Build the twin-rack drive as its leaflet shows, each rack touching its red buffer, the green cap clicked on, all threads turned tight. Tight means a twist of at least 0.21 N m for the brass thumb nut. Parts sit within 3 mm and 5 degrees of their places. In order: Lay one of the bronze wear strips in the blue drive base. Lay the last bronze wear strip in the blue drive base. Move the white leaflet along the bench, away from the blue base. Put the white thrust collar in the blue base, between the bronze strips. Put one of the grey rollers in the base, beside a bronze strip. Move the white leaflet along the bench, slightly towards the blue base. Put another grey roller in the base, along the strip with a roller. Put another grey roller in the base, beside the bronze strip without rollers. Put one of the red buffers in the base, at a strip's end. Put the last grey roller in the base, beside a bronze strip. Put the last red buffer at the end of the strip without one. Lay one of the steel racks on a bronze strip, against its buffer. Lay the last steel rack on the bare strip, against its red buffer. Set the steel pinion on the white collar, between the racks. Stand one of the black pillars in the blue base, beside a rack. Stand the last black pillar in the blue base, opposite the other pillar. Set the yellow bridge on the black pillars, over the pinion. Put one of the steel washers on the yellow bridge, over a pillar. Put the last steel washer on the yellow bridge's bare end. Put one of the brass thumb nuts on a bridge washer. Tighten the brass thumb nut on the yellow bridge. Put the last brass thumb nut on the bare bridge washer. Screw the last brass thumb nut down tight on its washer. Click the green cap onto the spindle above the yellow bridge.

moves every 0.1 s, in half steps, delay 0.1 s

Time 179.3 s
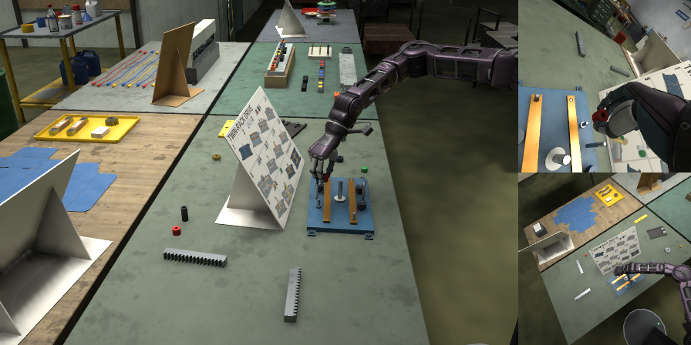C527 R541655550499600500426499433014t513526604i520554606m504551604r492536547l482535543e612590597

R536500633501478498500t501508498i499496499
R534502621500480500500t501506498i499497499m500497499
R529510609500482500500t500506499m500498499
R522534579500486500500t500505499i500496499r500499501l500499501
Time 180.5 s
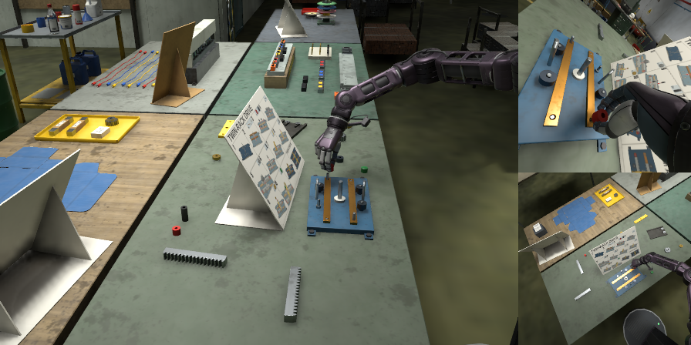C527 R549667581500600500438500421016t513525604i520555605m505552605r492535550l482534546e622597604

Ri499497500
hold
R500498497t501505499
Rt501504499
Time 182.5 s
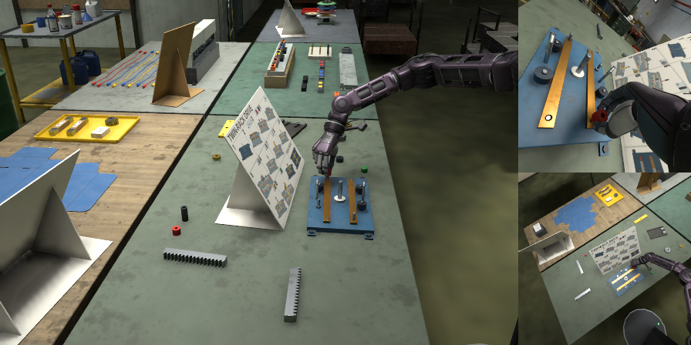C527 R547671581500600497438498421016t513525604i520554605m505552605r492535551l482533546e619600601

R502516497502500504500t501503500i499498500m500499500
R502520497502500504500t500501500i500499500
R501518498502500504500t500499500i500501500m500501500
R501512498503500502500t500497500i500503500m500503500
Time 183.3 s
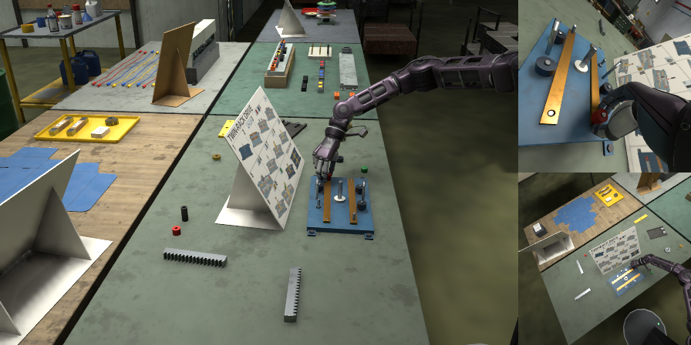C527 R547675581497600499438498421031t513517605i520562606m506561605r492535552l482533547e619602601

Rr500500502
Rl501500501
R502490497
R502478497r500499501l500500501
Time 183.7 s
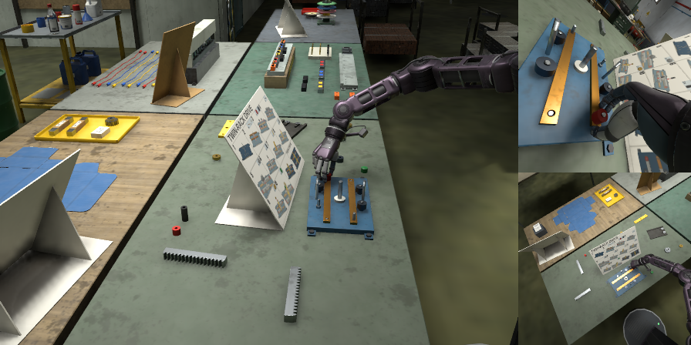C527 R547675581497600499438498421033t513516605i520563606m506562605r492535554l482532549e620602601

R504456501
R505430507500502500500
R511418521500504500500t500497500i500503500m500504501
R521426545500508500500e533462529
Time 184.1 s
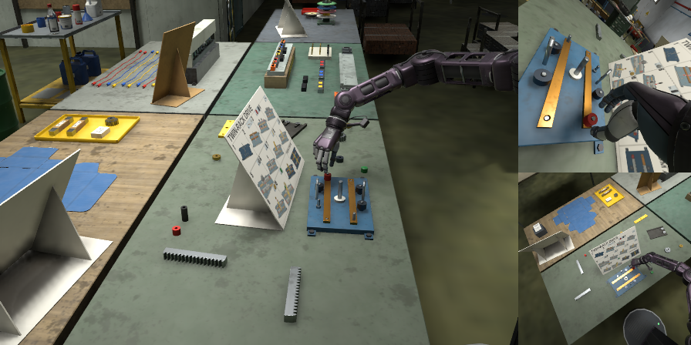C527 R547663582497600500437498422035t513516605i520563606m506563605r492534555l482532550e623596605

R533448572500512497500m500503500e546468529
R541472596500518497500e547480527
R548488614500520497500
R553496621500522497500
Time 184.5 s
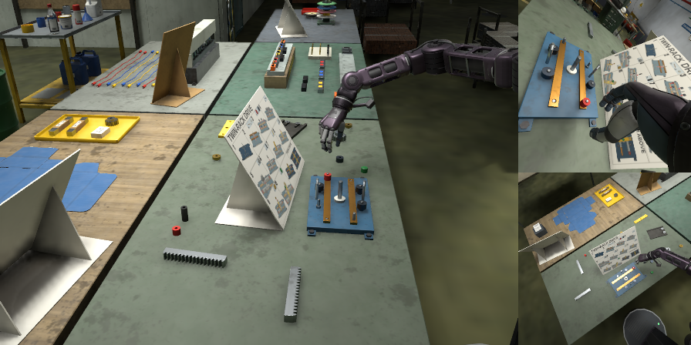C527 R555656600498600500429499429039t512514605i520566606m506566605r492534555l482532550e632592611

R550506611501520498500
R543522595501518498500
R530542572501514498500
R518564545
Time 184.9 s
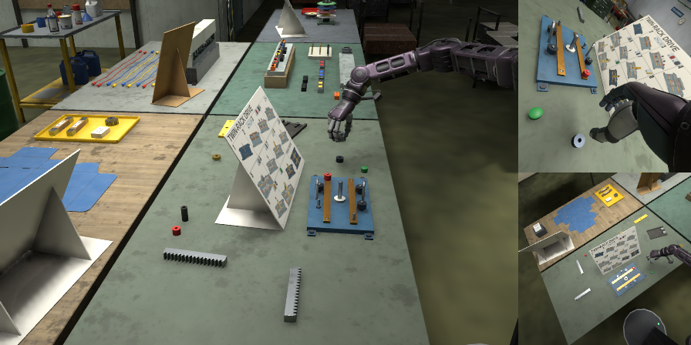C527 R563659619499600500422499438040t512514605i520566606m506566605r492534555l482532550e637592613

R510568523500504500500
R505556507
R503532500
R501512496
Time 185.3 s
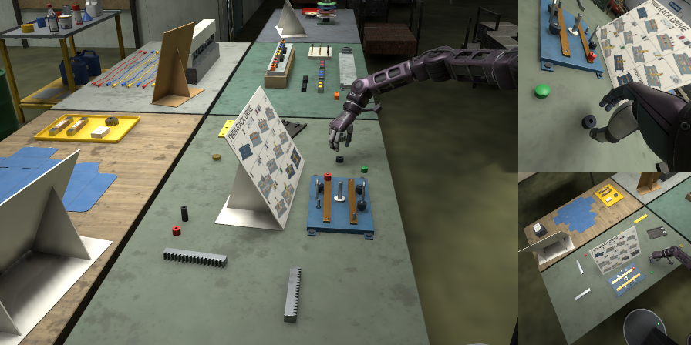C527 R564671624499600499420499440040t512514605i520566606m506566605r492534555l482532550e633599610

hold
hold
R498508499501500498500
R497518498
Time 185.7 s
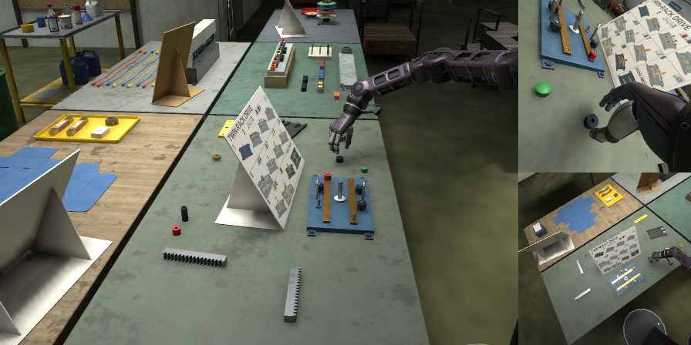C527 R564672623499600499420499440040t512514605i520566606m506566605r492534555l482532550e633599610

R495530496503500500500
R497534498t500506500i500494500m500494500e487536484
R500534497m500489500
R502528497t500506500i500494500m500493500
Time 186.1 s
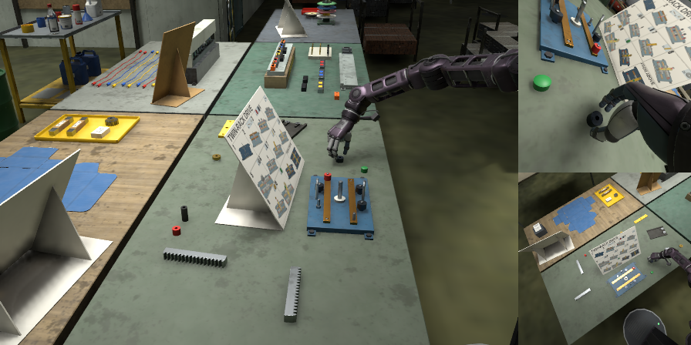C527 R563679623500600501420500440030t513518605i520561606m506560605r492534555l482532550e630605607

R502514497t500505500i500494500m500495500
Rt500502500i500497500m500499500
Rt500505499i499496499m500496499
Rt501510497i499494498m500494498r500500498l501501498
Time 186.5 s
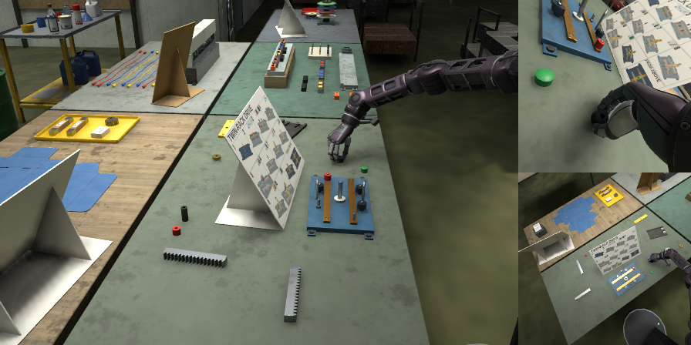C527 R563681623500600501420500440022t513522605i520556606m506556605r492534555l482532550e629607606

Rt501512497i499494498m499493498
Rm499495498r500500498l501500498
Rm500495498r500500498l500500498
Rr500500498
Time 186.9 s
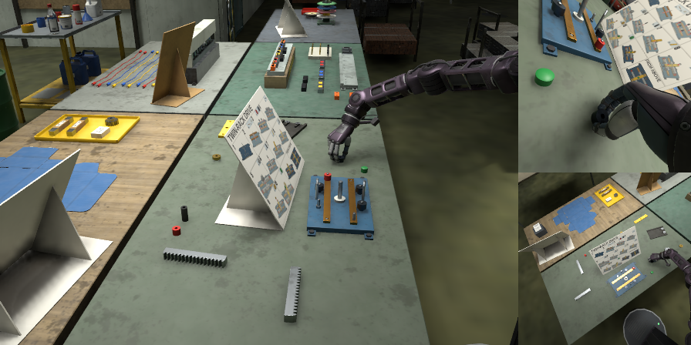C527 R563681623500600501420500440019t513523604i520555605m505554605r492534553l482533547e629607606

Rt500509498m500496499r500500498l500500498
R500492497t500508498m500497499r500500498
R500480497t500505499i500497500m500498500r500500498l500501498
R499456494t501504499r500501498
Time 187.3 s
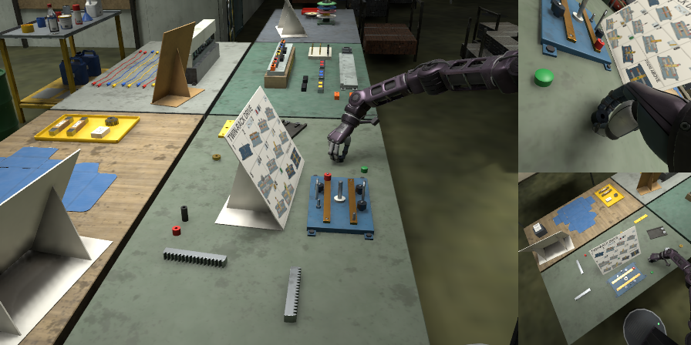C527 R563680623500600501420500440019t512523604i520556605m505554605r492534550l482533545e629606606

R500426490
R495406473500498500500t500503499i499498499m500498499r500501500
R489402453498496499500t500504499r500500501l500500501
R477416426498492499500t500503499
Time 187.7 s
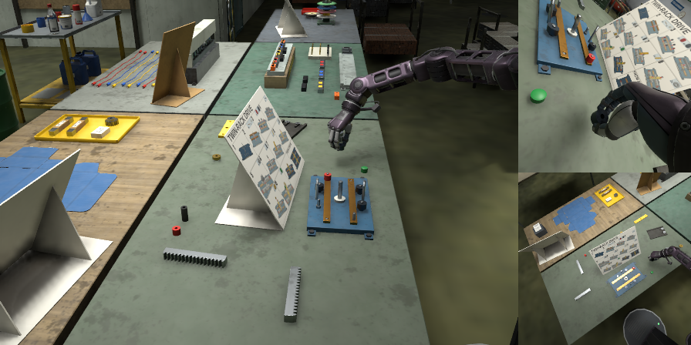C527 R562664619500600501421501439020t512522604i520555605m505554605r492535549l482534545e636596612

R467440400500490500500t501505499
R462466383500490500500t501508498i499496499m500497499
R460484377499490502500t501510498i499495499m500496499r499501499l500500499
R458494373497488500500r499501498l500501498
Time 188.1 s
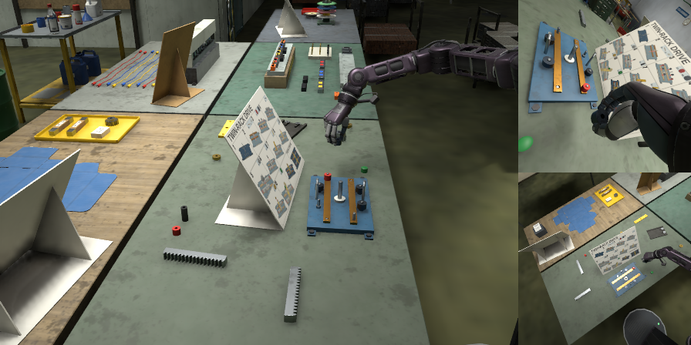C527 R555655598500600501425501434019t513523604i520556605m505554605r492535550l482534545e634593611

R459498371497488500500t501508498
R459498371499488502500t500505499i500496499m500497499
R459498371499488502500i500497499m500498499l501500500
R461500372500488500500t500504499r500500501l501499501
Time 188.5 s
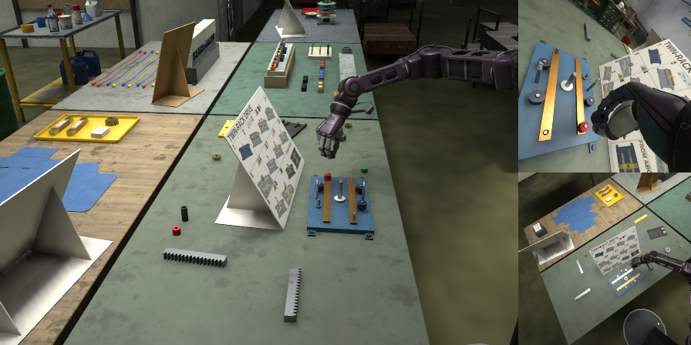C527 R547655573500600500431500428020t512522604i520555605m505554605r491536548l482535543e624596605

R459498374500488500500
R462502381500488500500r500499502l500499502
R467510393499490502500
R476528417499492502500t501506499e456514453
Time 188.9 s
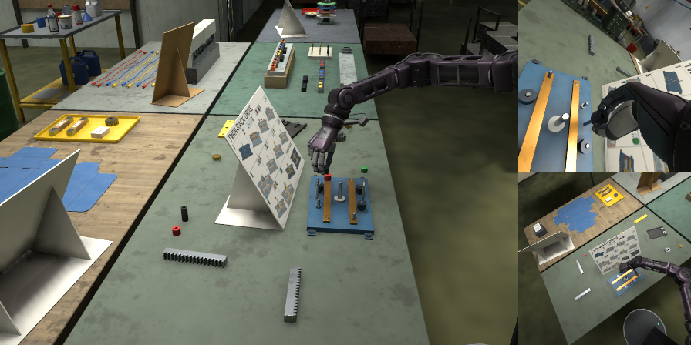C527 R539656552500600500436500423020t512522604i520555605m505554605r491535550l482534545e614599598

R484550446t501507499m500497499r500500499
R492556471t501508498i499496499l500501499
R500548487t501508498m500496499r500501498l501501498
R502528497
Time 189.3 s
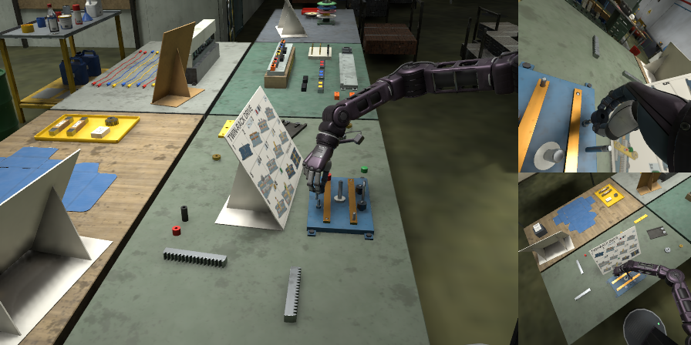C527 R536666542500600500438500422019t512523604i520555605m505554605r491535549l482534545e607604588

Rt500504499i499497500m500498499
R503502500
Rr500500501l500500501
Ri500498499
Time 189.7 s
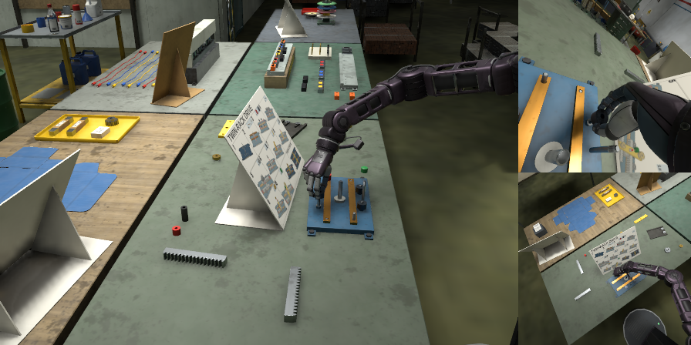C527 R536668542500600499438499422020t512522604i520555606m505554605r491536548l482535544e607605588

Rr500499502l500499502
Rt501504499
Rt501505499
R504498498t501506499i499497499
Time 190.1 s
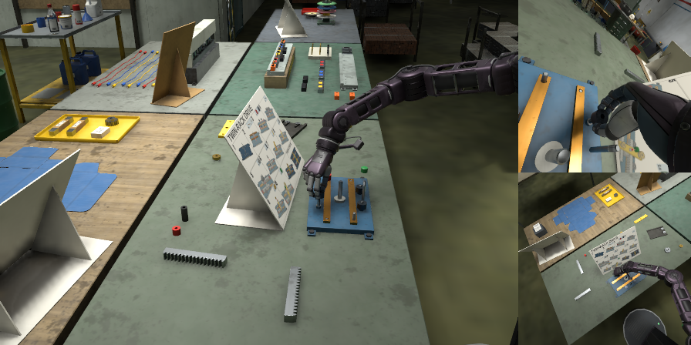C527 R536668543500600499438499422020t512522604i520556605m505554605r492535550l482534546e607605588

Rt501507499m500497499r500501499l500501499
R503498500
Ri500496500
Rr500500499
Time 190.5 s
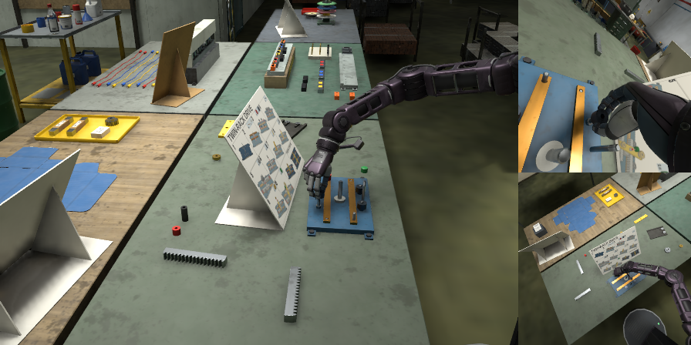C527 R536668543500600499438499422020t513523604i520556605m505554605r492535550l482535545e607605588

Rt500505498
R502500497t500504499i499497499m500498499
R501504496503500500500i499498499r500500501
R499506494l501499501
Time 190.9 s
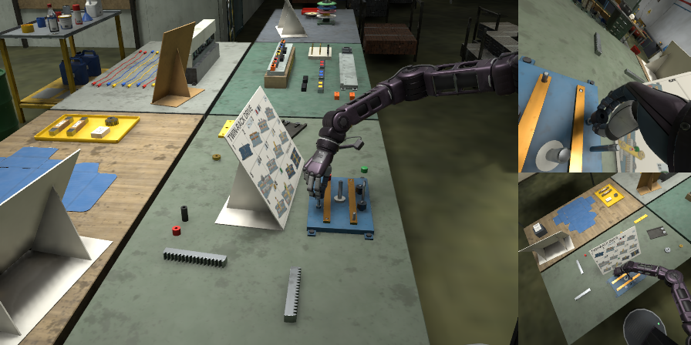C527 R536669543500600500438500422020t512522604i520555605m505554605r492535549l482535545e607605588

R498506496503500500500m500499500
R500506497t501505499i500497499m500498500
R501506498
R502506497
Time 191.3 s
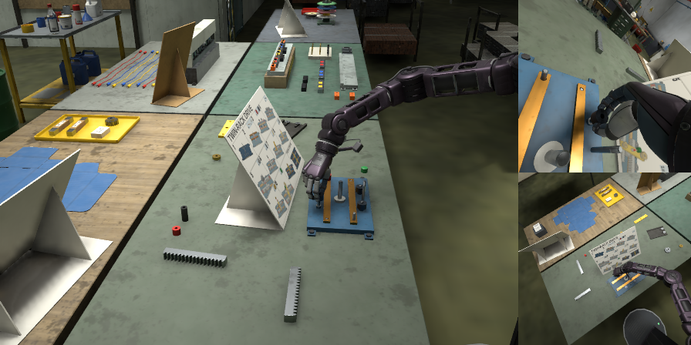C527 R536670542500600501438501422020t512522604i520556605m505554605r492535550l482534546e606606587

R502506497
hold
hold
hold
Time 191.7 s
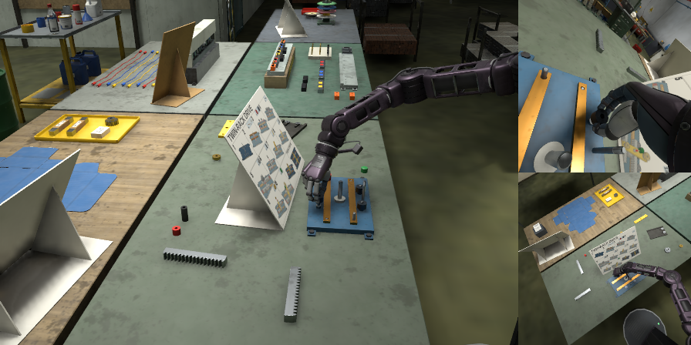C527 R536671542500600501438501422020t512522604i520556605m505554605r492535550l482534546e606607586

R503506500
R503514500497500500500t501504500i499498500
R501518498t500501500i500499500m500499500
R501516498497500500500t500499500i500501500m500501500
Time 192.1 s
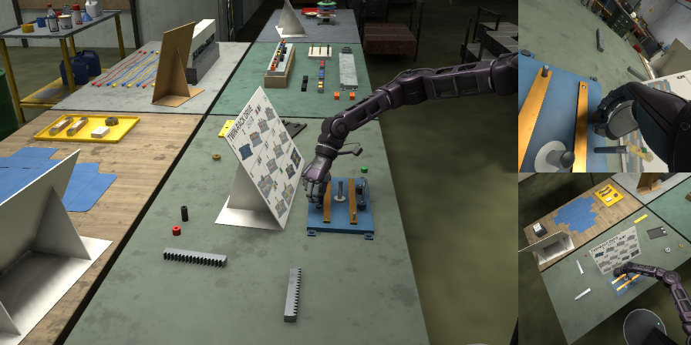C527 R536673542500600500438500422020t512522605i520556605m505554605r492535550l482534546e606608586

R501510498t500497500i500503500m500503500
Rt500495500i500505500m500506500
Rt500493500i500507500m500509500r500499502l500500501
Rr500499504
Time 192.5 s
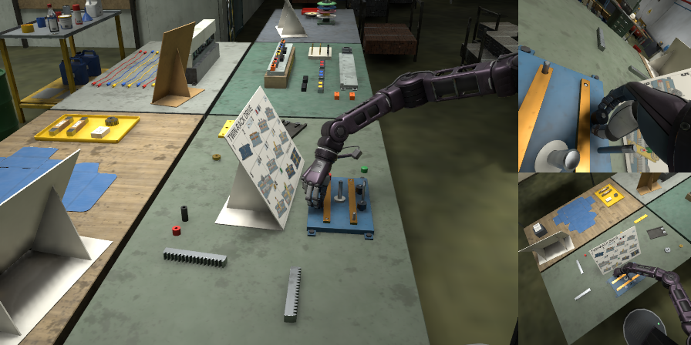C527 R536675542500600499438499422031t512517605i520561605m505560605r492535551l482534546e606609585

Rl500500501
Rm500502500r500499502l500500501
Ri500501500r500500502l500500501
R504492498l500500501
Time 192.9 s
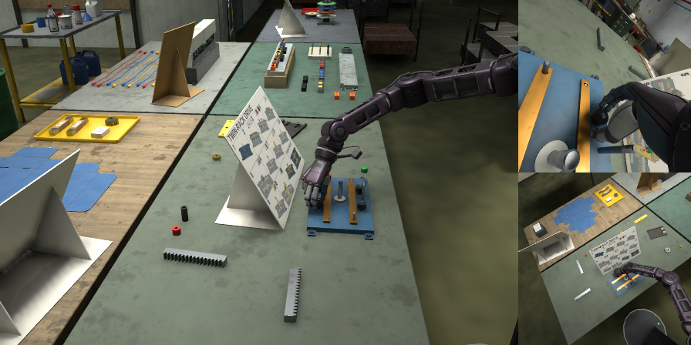C527 R536675542500600499438499422038t512514605i520564605m505565605r492534554l482534547e606609585

R504480498r500500501l500500501
R503458500l500500501
R500432503500502500500l500500501
R500408513499508502500t501501500i500499500m500499500l501499502
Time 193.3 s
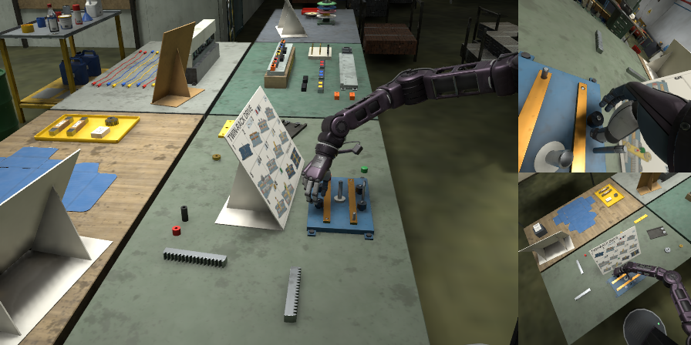C527 R536668543500600499438499422038t512514605i520565605m505565605r492534555l482533549e607606588

R499392530496516502500l500500501e521444542
R499390553495526503500l500500501e528442548
R499400573495536506500t500501500
R497410587495544506500
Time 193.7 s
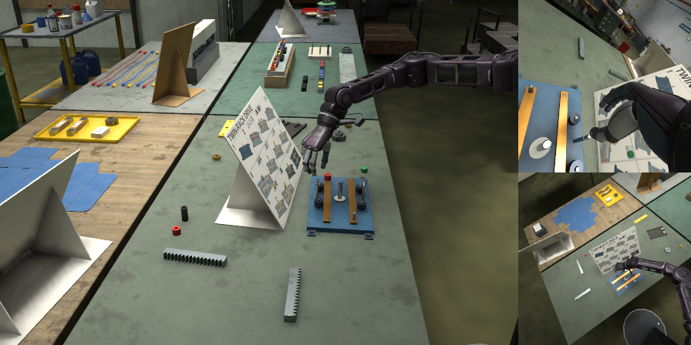C527 R535649550498600497428496431037t513515605i520564605m505564605r492534555l482533550e610597594

R495412590494548508500
R495412590495548509500
R497412592497550510500
R497414592497548510500
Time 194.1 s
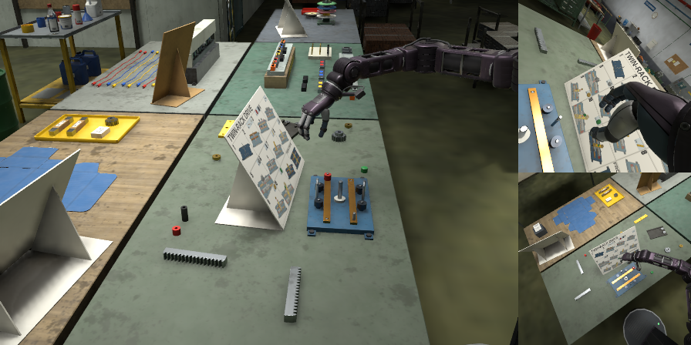C527 R533630571489599495408488462036t513515605i520564605m505564605r492534555l482533550e622589605

R496416589498546509500
R496424579498542509500
R496436566499536507500
R497452549501528506500
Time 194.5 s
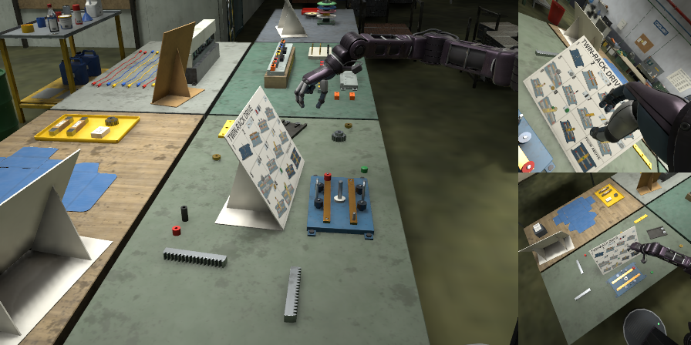C527 R532615587483598498402482490036t513515605i520564605m505564605r492534555l482533550e627585608

R498468532502518504500
R500482516500510503500
hold
R501496498
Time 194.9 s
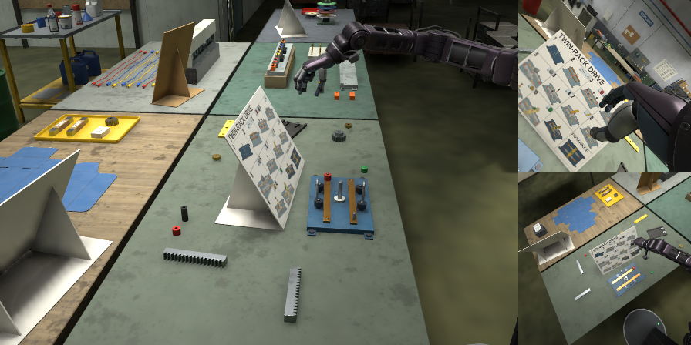C527 R532611592481598499402480498036t513515605i520564605m505564605r492534555l482533550e627584608

hold
hold
hold
hold
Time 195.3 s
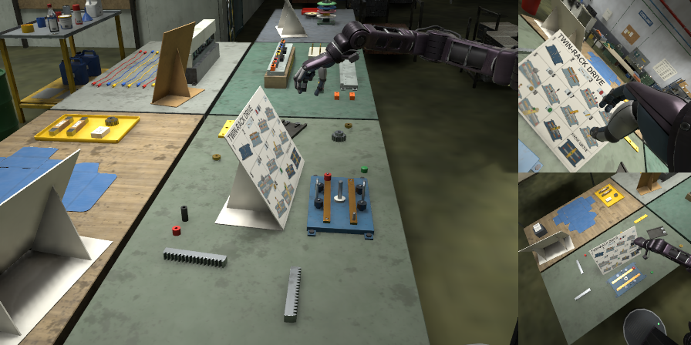C527 R532611592480598499402480498036t513515605i520564605m505564605r492534555l482533550e627584608

hold
R501502496
hold
hold
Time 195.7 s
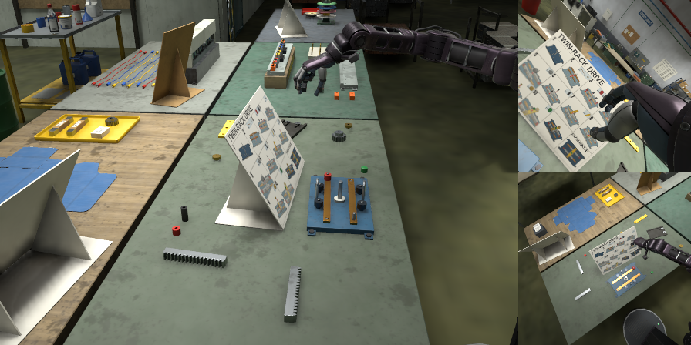C527 R532611592481598499402481498036t513515605i520564605m505564605r492534555l482533550e627584608

R501498498
hold
B501501501
B508505511
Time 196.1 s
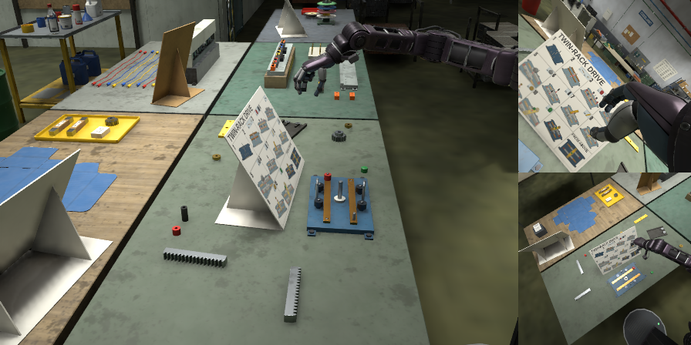C527 R531611592481598499402481498036t513515605i520564605m505564605r492534555l482533550e627584608

B519512527
B528517540
B528518540
B520513528
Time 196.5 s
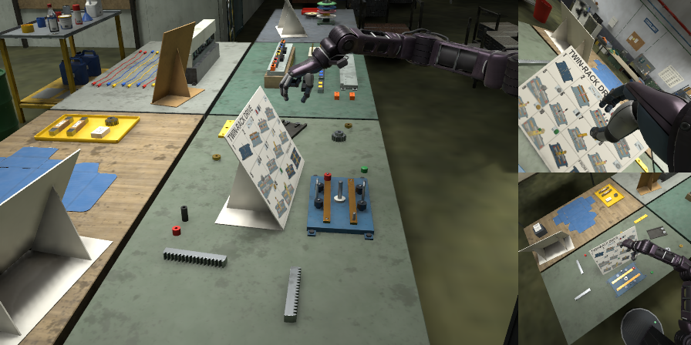C527 R514611568481598498403481489036t513515605i520564605m505564605r492534555l482533550e608584595

B511507515
B513506518
B523510531
R493502489501500498500 B531514540
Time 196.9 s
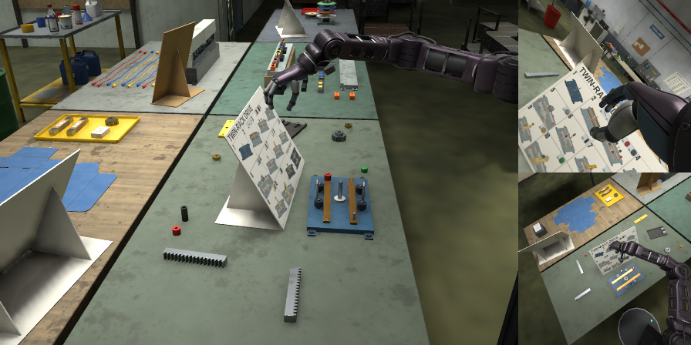C527 R509610559480598496403480484036t513515605i520564605m505564605r492534555l482533550e602584589

B528513536
B517507521
B511504515
B517506523
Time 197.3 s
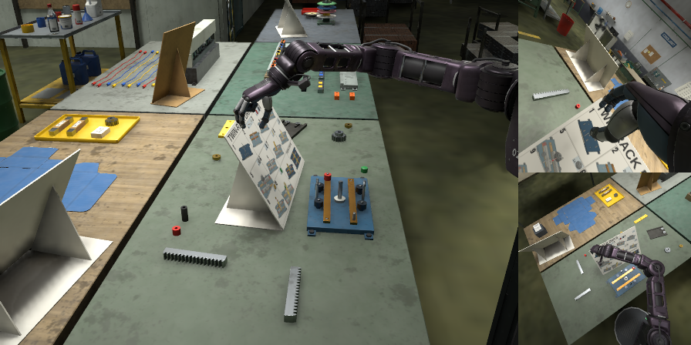C527 R492611532482598495405481475036t513515605i520564605m505564605r492534555l482533550e582584573

B527509537
B531510542
B526508534
B514504518
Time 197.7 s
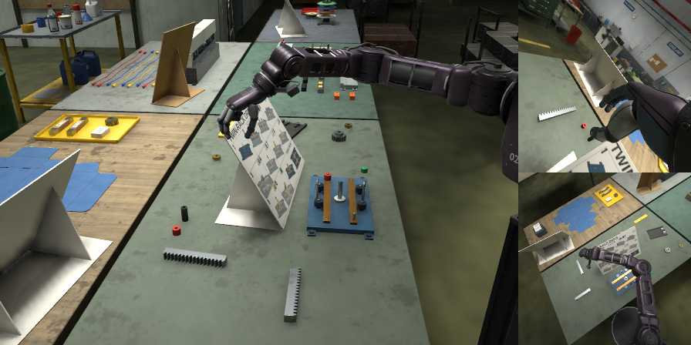C527 R480611509482598493408481466036t513515605i520564605m505564605r492534555l482533550e567584559

B512503515
B520505527
B530507539
B531507540
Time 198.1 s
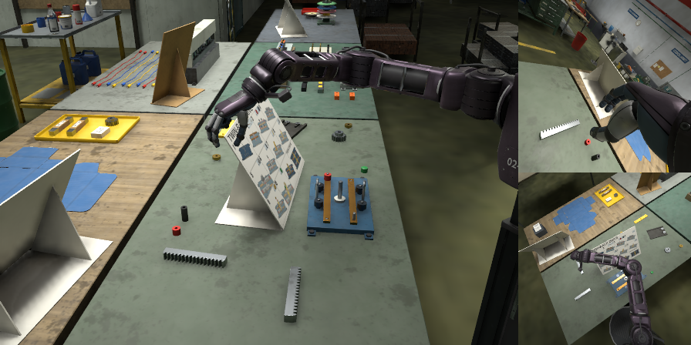C527 R473609491482598491411480459036t513515605i520564605m505564605r492534555l482533550e552584543

B522504527
hold
hold
hold
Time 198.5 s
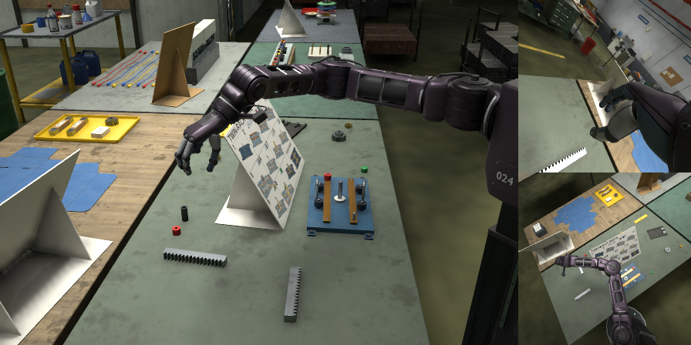C527 R466611476483598491413481454036t513515605i520564605m505564605r492534555l482533550e544584535

hold
hold
hold
R501500498
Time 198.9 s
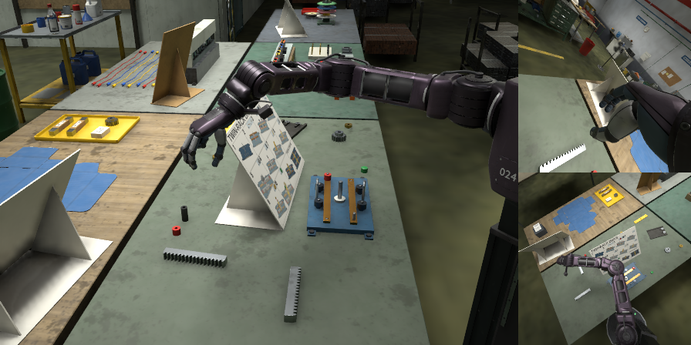C527 R466611476483598491413481454036t513515605i520564605m505564605r492534555l482533550e544584534

hold
hold
hold
hold
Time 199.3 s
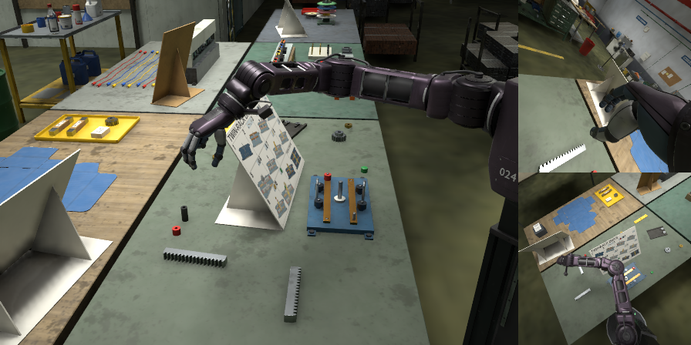C527 R466611477483598491413481454036t513515605i520564605m505564605r492534555l482533550e544584534

R501502498
R503508500e500510500
R503520500e500522500
R503532500e500536500
